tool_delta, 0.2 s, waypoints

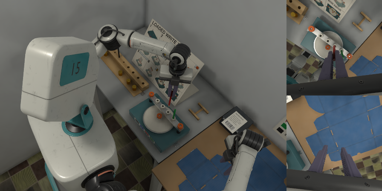R 347 956 305, 0 100 1, 11 1 -99, 40. L 148 914 624, 0 100 0, 99 0 -15, 7. Base. Camera 1997, 2 83 56, 100 -2 0

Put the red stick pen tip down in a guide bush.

R500500500 L496501507500499500499
